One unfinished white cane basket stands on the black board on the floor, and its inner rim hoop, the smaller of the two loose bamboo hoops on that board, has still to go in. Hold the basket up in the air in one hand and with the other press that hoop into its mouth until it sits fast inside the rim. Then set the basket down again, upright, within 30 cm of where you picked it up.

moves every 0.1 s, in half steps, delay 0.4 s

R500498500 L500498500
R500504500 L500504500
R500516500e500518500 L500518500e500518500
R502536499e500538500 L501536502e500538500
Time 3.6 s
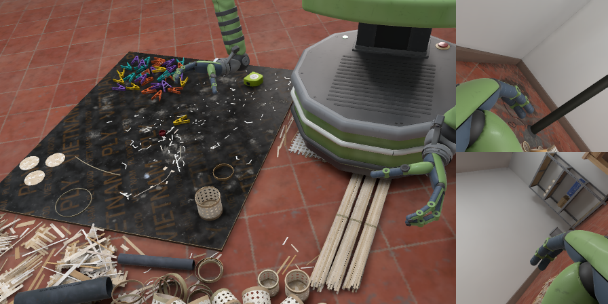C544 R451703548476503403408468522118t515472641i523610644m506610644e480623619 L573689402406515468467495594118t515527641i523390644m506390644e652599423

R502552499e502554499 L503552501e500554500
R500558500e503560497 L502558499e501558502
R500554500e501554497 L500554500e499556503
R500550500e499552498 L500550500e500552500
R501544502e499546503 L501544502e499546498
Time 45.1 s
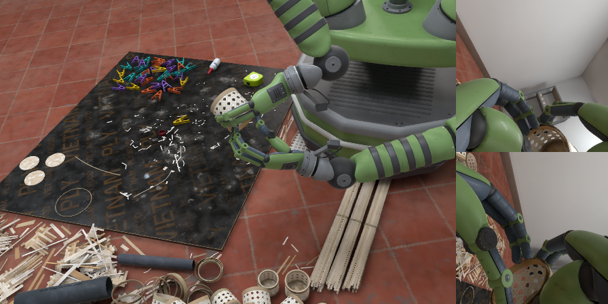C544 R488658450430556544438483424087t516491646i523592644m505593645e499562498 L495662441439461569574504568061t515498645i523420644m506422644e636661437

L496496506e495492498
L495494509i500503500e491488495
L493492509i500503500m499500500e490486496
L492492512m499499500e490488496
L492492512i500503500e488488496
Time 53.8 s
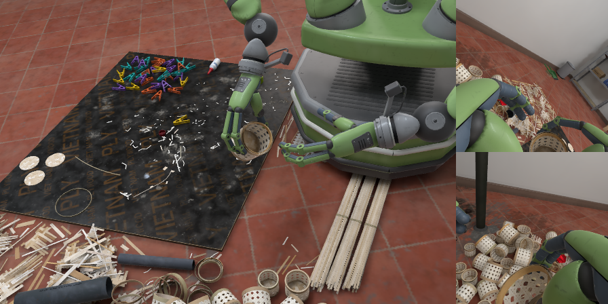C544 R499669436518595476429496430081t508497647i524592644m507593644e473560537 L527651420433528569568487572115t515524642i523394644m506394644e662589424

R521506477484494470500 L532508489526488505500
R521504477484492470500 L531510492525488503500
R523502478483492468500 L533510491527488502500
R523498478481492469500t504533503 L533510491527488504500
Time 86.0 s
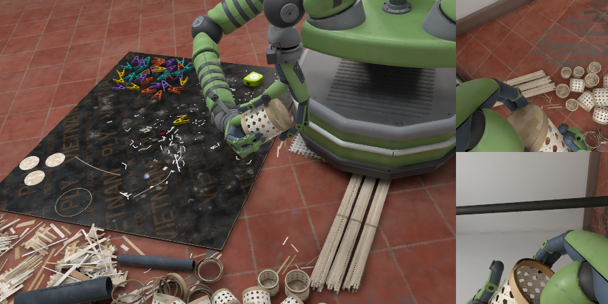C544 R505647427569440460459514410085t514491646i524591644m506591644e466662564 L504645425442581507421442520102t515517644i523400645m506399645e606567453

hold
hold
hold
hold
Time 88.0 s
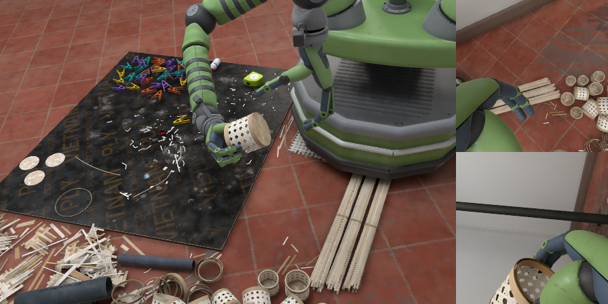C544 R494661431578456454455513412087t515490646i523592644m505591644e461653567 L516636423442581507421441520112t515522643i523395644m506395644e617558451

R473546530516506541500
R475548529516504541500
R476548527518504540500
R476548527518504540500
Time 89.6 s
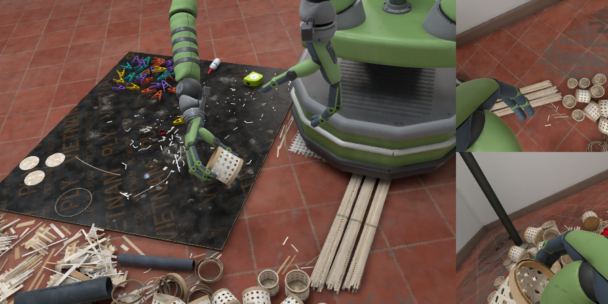C544 R474704450564557448440495420083t515492647i523590644m506590644e456629583 L519634423442581507421442520112t515522643i523395644m506395644e621556451

R482552524518506540500
R481554523516506541500
R481554523516504541500e508532503
R482554524516504541500e509536501
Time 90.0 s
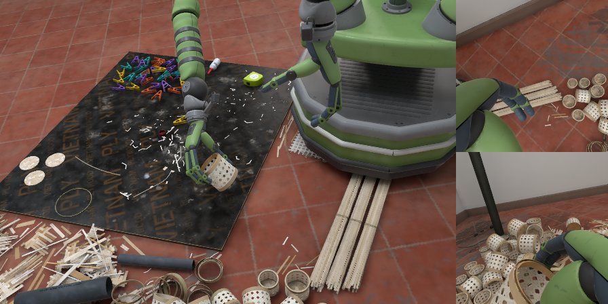C544 R469714455546575453440488421083t515492647i523590644m506590644e457631585 L519634423442581507421442520112t515522643i523395644m506395644e621556451

R482554524518504540500e510538498
R484554524518506540500e510542494
R483556522518506540500
R483562522516504541500
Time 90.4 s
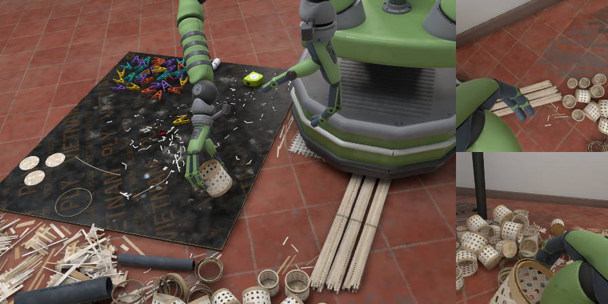C544 R465725460524589461441481421083t515492647i523590644m506590644e458635586 L519634423442581507421442520112t515522643i523395644m506395644e621556451

R484570519514504535500
R489582515511502528500e525570486
R493586509507502519500e527572487
R498580505t502515502e528566489
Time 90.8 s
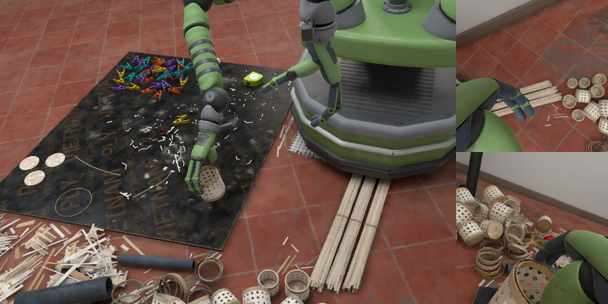C544 R460736464500596470444476421083t515492647i523590644m506590644e460642585 L519634423442581507421442520112t515522643i523395644m506395644e621556450

R499564503e523550493
R500548500e519538494
R501534502
hold
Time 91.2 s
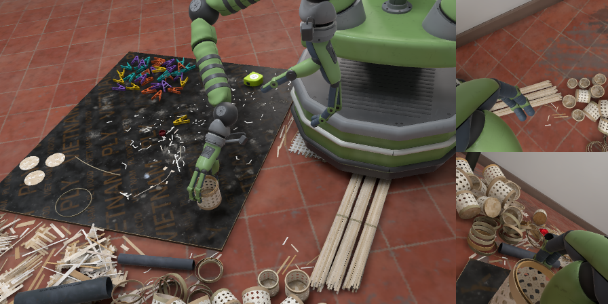C544 R457751467484596477447472420084t515492647i523590644m506590644e463653583 L519634423442581507421442520112t515522643i523395644m506395644e621556450

hold
hold
Rt500517504m500492499
hold
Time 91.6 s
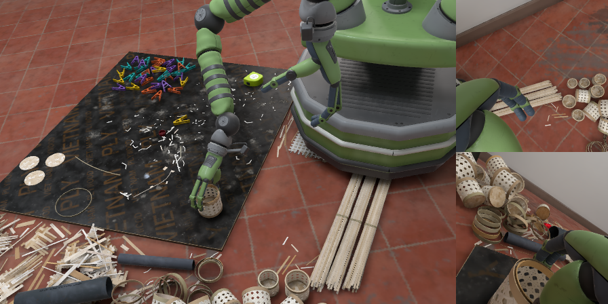C544 R457759467484596477447472420088t516488645i523591644m506591644e467661582 L519634423442581507421442520112t515522643i523395644m506395644e621556451

hold
hold
R499496498
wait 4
R500502500
R500506500
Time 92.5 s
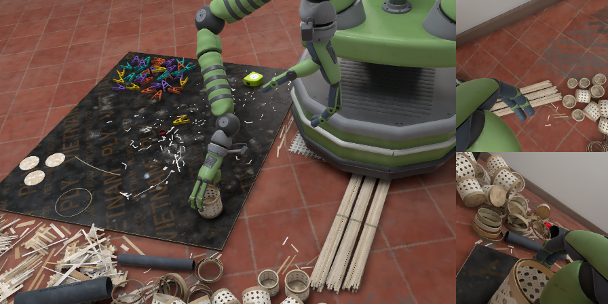C544 R457760467484596477447472420087t515490646i523591644m506591644e467662581 L519634423442581507421442520112t515522643i523395644m506395644e621556451

R500508500
R500506500
R500504500
R500504500
R500504500
R501504502
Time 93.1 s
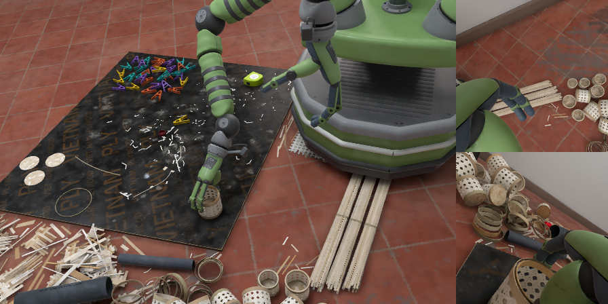C544 R457761467484596477447472420087t515490646i523591644m506591644e468662581 L519634423442581507421442520112t515522643i523395644m506395644e621556451

R500498500
R500496500
hold
hold
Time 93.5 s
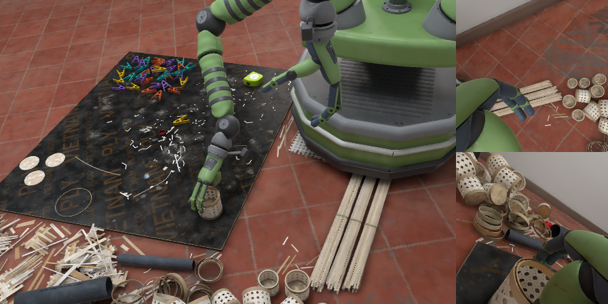C544 R457762467483596477447471420087t515490646i523591644m506591644e468663581 L519634423442581507421442520112t515522643i523395644m506395644e621556451

hold
hold
R501498502t500508502i499492500m500496500
Rt500501500i500500501m500499500
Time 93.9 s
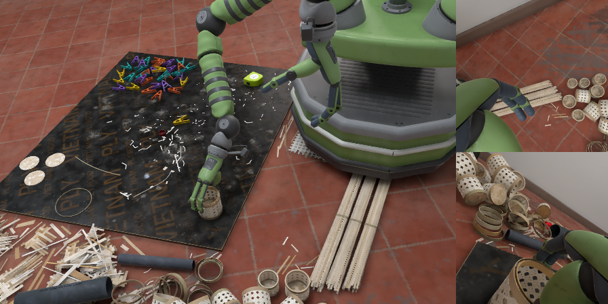C544 R457761467484596477447471420087t515490646i523591644m506591644e468663581 L519634423442581507421442520112t515522643i523395644m506395644e621556450

Rt500499500i500501500m500501500
R500498500t500499499i500501500m500501500
Rt500499499i500501500m500502500
Rt500499499i500502500m500503500
Rt500491498i500510499m500511499
Rt500486496i500514499m500513499
Rt500490498i500510499
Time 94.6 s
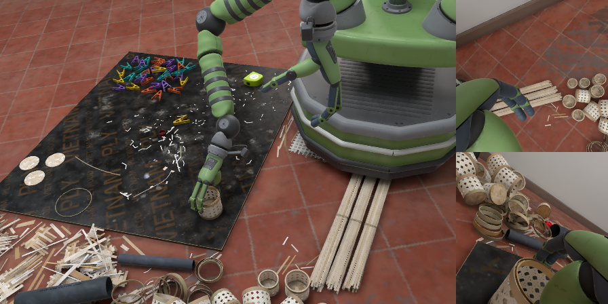C544 R457762468484596477447472420091t515487645i523594644m506593645e468663581 L519634423442581507421442520112t515522643i523395644m506395644e621556451

Rt500497500i500503500m501503500
Ri500499500
hold
hold
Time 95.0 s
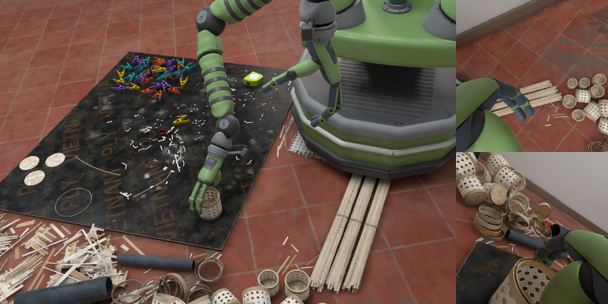C544 R457762467484596477447472420111t515478642i523604644m506603644e468663581 L519634423442581507421442520112t515522643i523395644m506395644e621556451

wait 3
R500490500
R500476500
R500454500
R500432500e477452507
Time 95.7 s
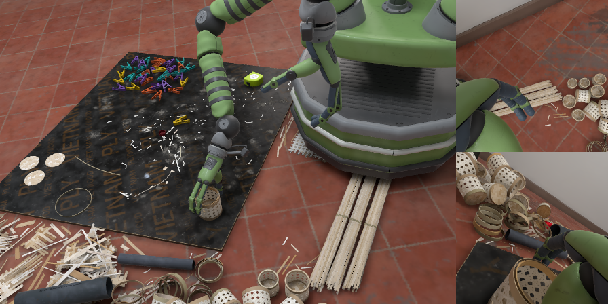C544 R457762467484596477447472420116t515475642i523607644m506606644e468663581 L519634423442581507421442520112t515522643i523395644m506395644e621556451

R500414500e472438511
R500402500e470428510
R506398509e471424514
R515400522e478424526
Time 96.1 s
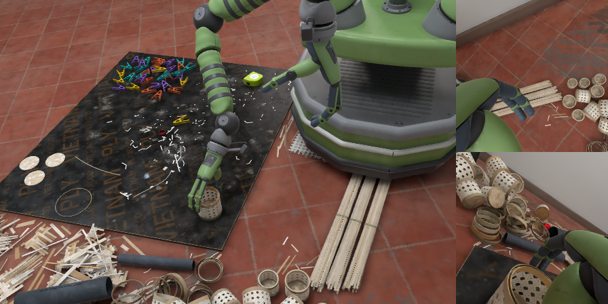C544 R457757467484596477447472420116t515475642i523607644m506606644e466660581 L519634423442581507421442520112t515522643i523395644m506395644e621556451

R526410537e487432537
R531424546e495444547
R531440546e500456543
R529452540e502466538
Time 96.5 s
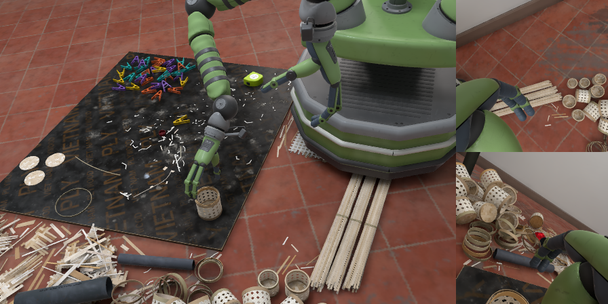C544 R457740468483596477447471420116t515475642i523607644m506606644e461648583 L519634423442581507421442520112t515522643i523395644m506395644e621556450

R521464530
hold
hold
hold
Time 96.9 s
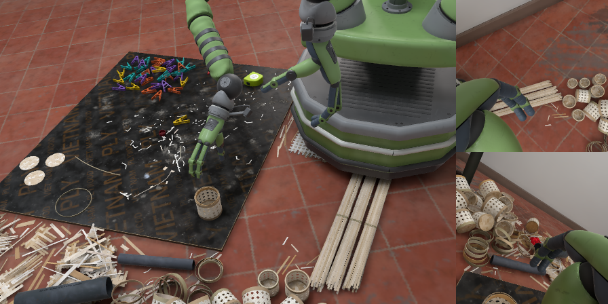C544 R462727476483596477447471420116t515475642i523607644m506606644e460637591 L519634423442581507421442520112t515522643i523395644m506395644e621556450

hold
hold
hold
hold
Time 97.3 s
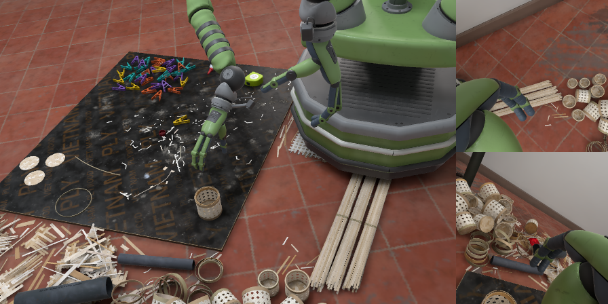C544 R464724479484596477447472420116t515475642i523607644m506606644e460634595 L519634423442581507421442520112t515522643i523395644m506395644e621556450

hold
hold
hold
hold
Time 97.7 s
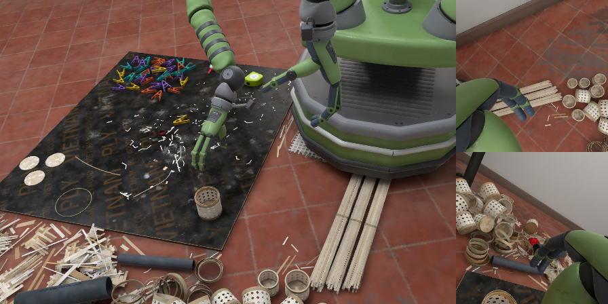C544 R464724479484596477447472420116t515475642i523607644m506606644e460634594 L519634423442581507421442520112t515522643i523395644m506395644e621556450

hold
hold
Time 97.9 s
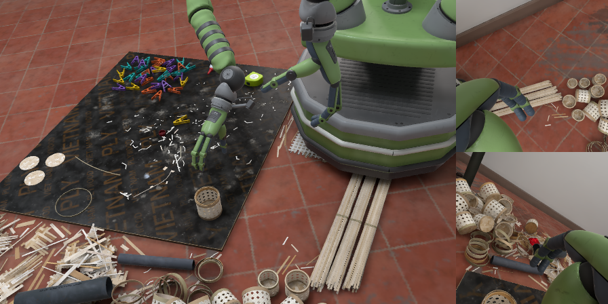C544 R464724479484596477447472420116t515475642i523607644m506606644e460634594 L519634423442581507421442520112t515522643i523395644m506395644e621556450

hold
hold
hold
hold
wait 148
done
